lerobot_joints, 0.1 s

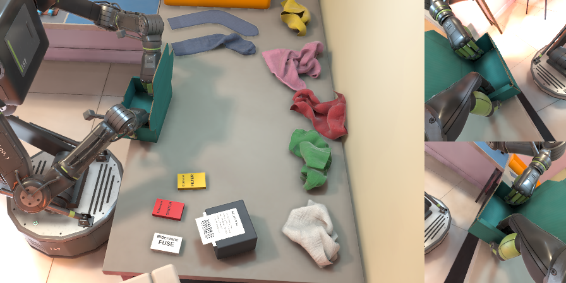R joints 35 36 -37 110 73 -82 -35, 406 -108 790, 0 -1 -100, 12 99 -1, 4, tips 15 40 121, 21 58 123, 4 60 122, -12 63 121, -28 65 110. L joints 39 28 -38 104 68 -94 -41, 421 103 791, 1 15 -99, 1 99 15, 7, tips 15 -38 124, 17 -57 125, 5 -64 123, -13 -61 120, -27 -62 109. Torso joints 338. Base. Camera 698 -933 1853, -3 61 -79, 100 6 0
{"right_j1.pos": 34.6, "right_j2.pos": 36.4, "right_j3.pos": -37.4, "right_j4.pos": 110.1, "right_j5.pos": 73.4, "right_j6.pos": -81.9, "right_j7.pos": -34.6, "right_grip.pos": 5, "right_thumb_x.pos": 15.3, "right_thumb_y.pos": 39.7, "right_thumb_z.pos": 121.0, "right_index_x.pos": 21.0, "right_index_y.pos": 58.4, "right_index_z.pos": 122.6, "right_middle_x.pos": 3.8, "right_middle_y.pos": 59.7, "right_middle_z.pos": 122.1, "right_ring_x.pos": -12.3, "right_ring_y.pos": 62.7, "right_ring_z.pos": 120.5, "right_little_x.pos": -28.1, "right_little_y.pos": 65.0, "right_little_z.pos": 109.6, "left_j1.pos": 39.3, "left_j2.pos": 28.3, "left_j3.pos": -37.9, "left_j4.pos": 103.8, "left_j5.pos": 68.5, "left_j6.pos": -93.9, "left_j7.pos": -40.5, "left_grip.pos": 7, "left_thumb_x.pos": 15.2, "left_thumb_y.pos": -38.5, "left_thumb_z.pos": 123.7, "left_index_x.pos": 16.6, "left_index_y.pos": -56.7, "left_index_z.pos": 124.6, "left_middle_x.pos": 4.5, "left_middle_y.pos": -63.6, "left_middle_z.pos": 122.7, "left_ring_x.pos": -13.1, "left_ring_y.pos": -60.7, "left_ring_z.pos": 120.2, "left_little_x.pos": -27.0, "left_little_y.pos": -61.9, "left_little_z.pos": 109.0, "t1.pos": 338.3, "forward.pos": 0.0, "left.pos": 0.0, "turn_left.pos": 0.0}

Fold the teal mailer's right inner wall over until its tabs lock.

{"right_j1.pos": 34.9, "right_j2.pos": 36.1, "right_j3.pos": -37.5, "right_j4.pos": 110.3, "right_j5.pos": 73.7, "right_j6.pos": -81.8, "right_j7.pos": -34.4, "right_grip.pos": 0, "right_thumb_x.pos": 19.3, "right_thumb_y.pos": 65.7, "right_thumb_z.pos": 109.0, "right_index_x.pos": 20.2, "right_index_y.pos": 46.6, "right_index_z.pos": 118.6, "right_middle_x.pos": 4.8, "right_middle_y.pos": 54.7, "right_middle_z.pos": 121.1, "right_ring_x.pos": -12.3, "right_ring_y.pos": 60.7, "right_ring_z.pos": 120.5, "right_little_x.pos": -27.1, "right_little_y.pos": 62.0, "right_little_z.pos": 109.6, "left_j1.pos": 39.1, "left_j2.pos": 28.1, "left_j3.pos": -38.2, "left_j4.pos": 103.5, "left_j5.pos": 68.2, "left_j6.pos": -93.5, "left_j7.pos": -40.5, "left_grip.pos": 0, "left_thumb_x.pos": 22.9, "left_thumb_y.pos": -69.7, "left_thumb_z.pos": 107.7, "left_index_x.pos": 20.1, "left_index_y.pos": -37.0, "left_index_z.pos": 115.7, "left_middle_x.pos": 4.6, "left_middle_y.pos": -63.4, "left_middle_z.pos": 122.6, "left_ring_x.pos": -12.2, "left_ring_y.pos": -58.9, "left_ring_z.pos": 119.6, "left_little_x.pos": -26.9, "left_little_y.pos": -62.3, "left_little_z.pos": 109.1, "t1.pos": 338.3, "forward.pos": 0.0, "left.pos": 0.0, "turn_left.pos": 0.0}
